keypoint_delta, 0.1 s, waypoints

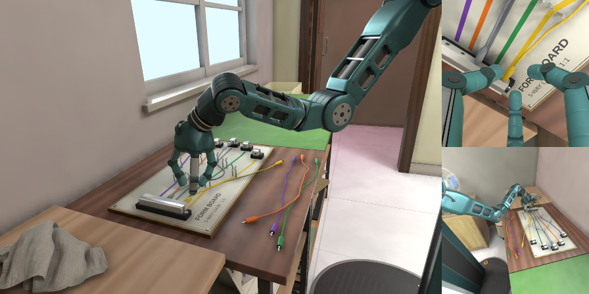R -91 325 592, -15 99 0, 91 14 -38, 35, tips 0 -26 153, 23 13 152, -22 13 152. Base. Camera 400, -2 37 93, 100 7 0

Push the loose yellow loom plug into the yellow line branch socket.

R562488557509503511511499493t500500500i500500500m500500500 B500500500
